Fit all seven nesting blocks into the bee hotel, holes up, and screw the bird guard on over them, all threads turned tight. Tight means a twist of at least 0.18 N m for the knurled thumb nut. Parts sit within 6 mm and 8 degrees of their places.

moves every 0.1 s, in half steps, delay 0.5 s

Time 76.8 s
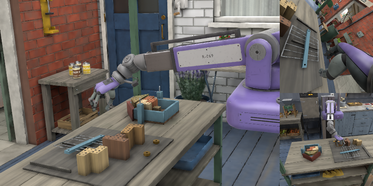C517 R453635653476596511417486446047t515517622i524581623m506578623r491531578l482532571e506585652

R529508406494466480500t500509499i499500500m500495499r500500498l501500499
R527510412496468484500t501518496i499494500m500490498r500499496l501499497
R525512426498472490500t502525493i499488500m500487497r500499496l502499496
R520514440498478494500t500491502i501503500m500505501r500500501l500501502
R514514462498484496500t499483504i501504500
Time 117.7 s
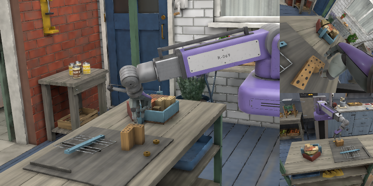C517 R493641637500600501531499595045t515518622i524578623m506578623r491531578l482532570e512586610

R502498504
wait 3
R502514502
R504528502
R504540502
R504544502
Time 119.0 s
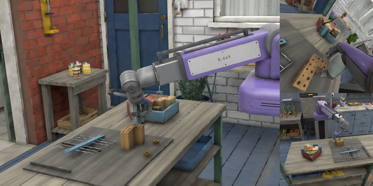C517 R493647638500600500531500595045t515518622i524578623m506578623r491531578l482532570e512592611

hold
Rt500503500i500497500m500497500
Rt500505500i500495500m500495500
Ri500495500
Rt500504500i500496500m500495500
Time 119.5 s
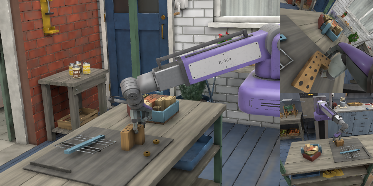C517 R493651638500600500531500595045t515518622i524578623m506578623r491531578l482532570e512594611

Rt500504500i500496500m500495500
Rt500504500i500496500m500495500
Rt500499500i500496500m500495500
Ri500496500m501500500
Rt500506499i500499500m500498499
Rt501518495i499496499m500494497r500499496l501500498
Rt502527491i499490498m499488496l502499496
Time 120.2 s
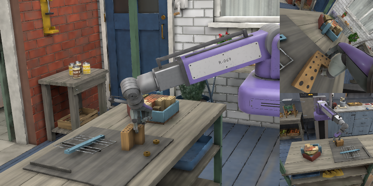C517 R493651638500600500531500595032t515523622i524570623m506570623r491531578l482532570e512594611

Rt503528490i498487497m499486495r500499496
R502488502m499485495r500499496l502499496
R502468502r500499496l502500496
R496442506498498500500i499487497r500499496l501499496
R488422516498492500500r500499496l501499496
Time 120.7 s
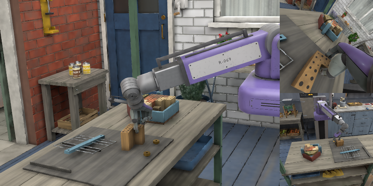C517 R493651638500600500531500595028t515525622i524569623m506569623r491531577l482532569e512594611

R476422532500480500500
R464440548500468500500r500499496l500500498
R456462558500460502500
R454476560500458502500r500499496l500501499
R454480560500456502500
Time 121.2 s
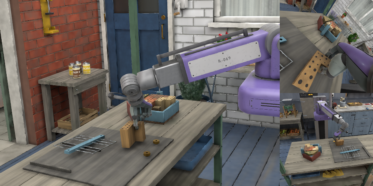C517 R492644638500600500530500595027t515525622i523568623m505568623r492529571l484530562e512586612

R454480556500456502500t502527490r500500497l500501499
R458482552500458502500
R460484550502458502500
R464486546500458502500r500501497l501500500
R464486544500456502500
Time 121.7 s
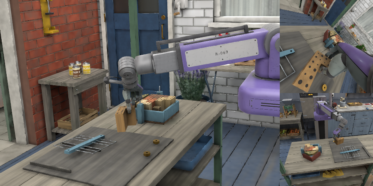C517 R482633650501600499501501600027t515525622i523568623m505568623r492528567l483530558e510578623

R468486542500456502500
R470486540500458502500
R474488538500458502500
R478488536500458502500
R482488532500458502500
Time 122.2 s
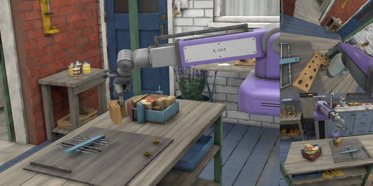C517 R471629662501600500466501594027t515525622i523568623m505568623r492529565l483531557e509576635

R486488530498458502500
R490488530498458502500
R494488528500458500500
R498488526500456500500
R500488526500456500500t501527490
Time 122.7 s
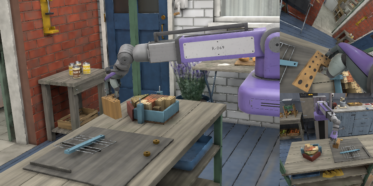C517 R464627671501600500434501575027t515525622i523568623m505568623r492529564l483531557e509574647

R506488524500458502500
R510488522500458502500
R516488522498458500500
R520488522498458500500
R524488522500458500500
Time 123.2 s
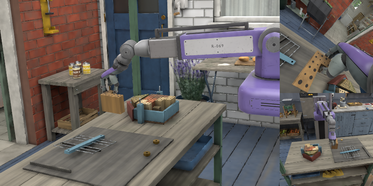C517 R461624678501600500411501546027t515525622i523568623m505568623r492529564l483531557e511572661

R528488520500458500500
R532488522500456500500
R536490522498456500500
R542490522498458500500
R546490522500458498500
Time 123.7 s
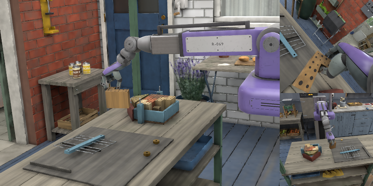C517 R464622684501600500401501511027t515525622i523568623m505568623r492529564l483531557e514570674

R550490522500458498500
R552490522500458498500
R558492524500458500500
R562492527500458500500
R568494529500458500500
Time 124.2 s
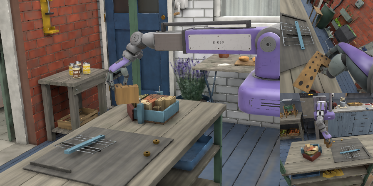C517 R472620689500600500403500475027t514525622i523568623m505568623r492529564l483531557e519568687

R576496529504460502500
R584500531506458502500
R584502533506458500500
R576504533502460496500
R564508531496462492500
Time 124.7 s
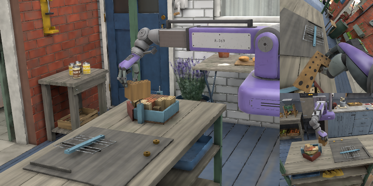C517 R486618695499600501419500442027t514525622i523568623m505568623r492529564l483531557e526567699

R548520524494468492500
R532538518496480494500
R520544510498490496500
R508536502
R502520500
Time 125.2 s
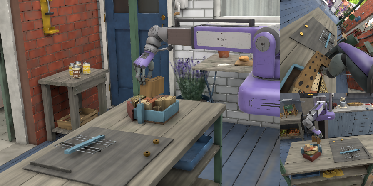C517 R504619703497600503444501417027t514525622i523568623m505568623r492529564l483531557e536568710

R500508498
hold
R502498498
hold
hold
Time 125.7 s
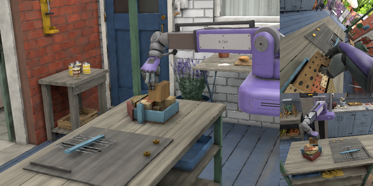C517 R510627707500600500455500411027t514525622i523568623m505568623r492529564l483531557e536575714

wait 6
R502498498
hold
hold
R500498498500500496500
R498502498498500492500
R498506498496500490500
R498510500496500492500
R500510500t503527490i498486497m501486495
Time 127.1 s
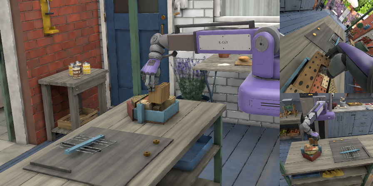C517 R510629706500600500455500411027t514525622i523568623m505568623r492529564l483531557e536576714

R502510500
R502508500
R502508500
R502508500
R502510498
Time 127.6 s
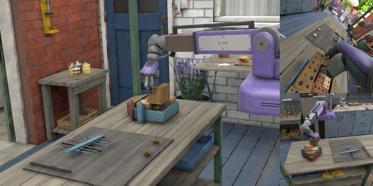C517 R510630706506600498455501411027t514525622i523568623m505568623r492529564l483531557e532578715

R502510500
R500510500
R502508500
R502508498
R502508498
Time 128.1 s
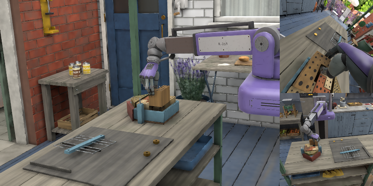C517 R510633706506600498455501411027t515525622i523568623m507568623r492529564l483531557e533580715

R500510500
R500510500
R502510500
R502508500
R502506500
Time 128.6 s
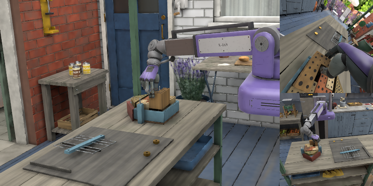C517 R510636706506600498455501411027t515525622i523567623m507568623r492529564l483531557e533583715

hold
hold
hold
R502510500
R502522500
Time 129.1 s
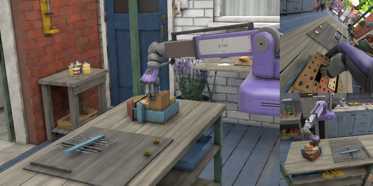C517 R510639706506600498455501411027t515525622i523568623m507568623r492529564l483531557e532585715

R500534500
R500536498
R502534498
R502526500t504527489i499487496m498487495
R502518500
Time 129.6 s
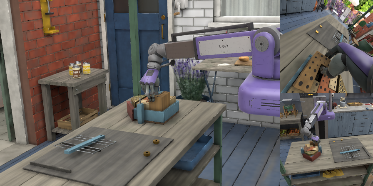C517 R510642706506600498455501411027t515525622i523568623m507568623r492529564l483531557e533587715

R502512500
hold
hold
hold
R500498498t502514496i499493499m500493498r500500499
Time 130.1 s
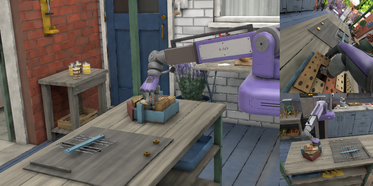C517 R510650706506600498455501411027t515525622i523568623m506568623r492529564l483531557e532594715

Rt500499500i500499500m501500500r500500501
Ri500501500m500501500r499500500
R502498500r500500499
Rt500501500i500501500m499501500r500500499
Rt500500499i500501500m500501500
Rt500496500i500505500m500506500r499500500l500500501
Rt500493500i500508500m500507500r500500504l500499505
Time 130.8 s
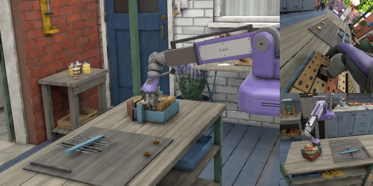C517 R510651706506600498455501411031t515523622i523569623m506569623r492529565l483531557e532595715

Rt500495500r499502509l499500508
Rt500498500i500503500l500500506
Rr499501506l500502508
Rt500501500r500501503
Rr500501503l500502505
hold
Rr500500501
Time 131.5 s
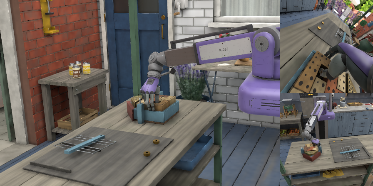C517 R510651706506600498455501411045t515517622i523577623m506577623r492530572l482530563e532595715

hold
Rl500500501
R502496500l500500501
R502478500
R500454500
R500424498
R498404496500502500500
R480412488502510502500
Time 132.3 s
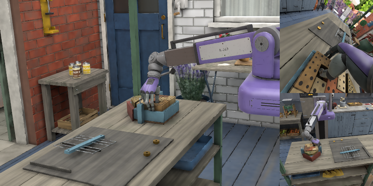C517 R510651706506600498455501411044t515518622i523577623m506577623r491531578l482532570e532595715

R454432478504518504500
R424464465506526508500
R402488457506530510500
R396506455508532516500
R396512457510534520500
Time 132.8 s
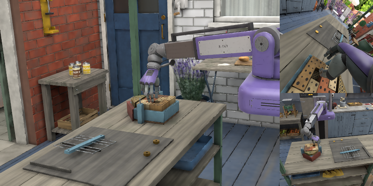C517 R509635706506600498454501411044t515518622i523577623m506577623r491531578l482532570e532580714

R400512459512534526500
R406512459510532528500
R410514457508530530500
R414516455506530530500
R418518451502532530500
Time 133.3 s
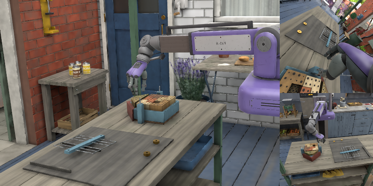C517 R490629698499600503437502422044t515518622i523577623m506577623r491531578l482532570e524576703

R420518449498532530500
R426520443494534528500
R430518439488534524500
R439520435482534518500
R445520434478534510500
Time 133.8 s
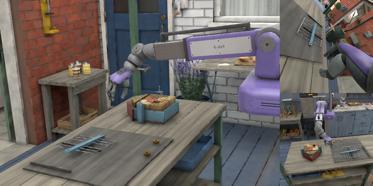C517 R466633687480597512419491442044t515518622i523577623m506577623r491531578l482532570e517582686

R453518434476534502500
R461516434476532496500
R471516436476530490500
R477516438476530486500
R482516440478530482500
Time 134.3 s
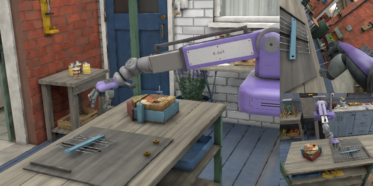C517 R446638671465593512409469472044t515518622i523577623m506577623r491531578l482532570e509594664

R488516440478530480500
R495516438482532478500
R499518436484532478500
R503520436486532480500
R505522438488532484500
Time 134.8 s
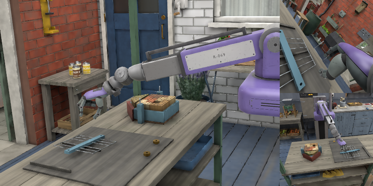C517 R438642656473596503404473501044t515518622i523577623m506577623r491531578l482532570e502595651

R504524446492528488500
R504524454494524492500
R504522470496516496500
R504518482498510498500
R504510494
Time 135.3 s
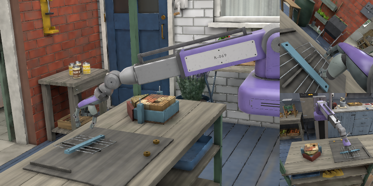C517 R437648638491599492405494532044t515518622i523577623m506577623r491531578l482532570e493595632

hold
R502498500
hold
hold
R502508502t500503500i500497500m501496500
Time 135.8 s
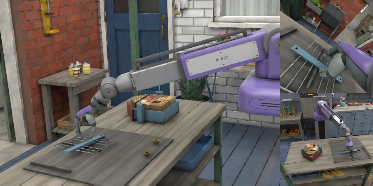C517 R438654630495599490411500546044t515518622i523577623m506577623r491531578l482532570e491598624

R504520502i500499500m500498499
R504530502t501512498i500494500m500494499r500499497l501500498
R502532502t500501500i500498500m500499500r500500499l500500501
R502526502t500504499i500498500m500497500l500500501
R502516502t500496501m500501501
R504506502
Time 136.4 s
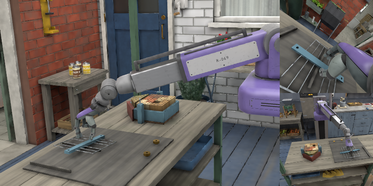C517 R438656629495599490411500546040t515520622i523576623m506574623r491531578l482532570e491600623

Rt500497501
Rt499496501
hold
Rt499495501
Rt499500501i500498500m500495499
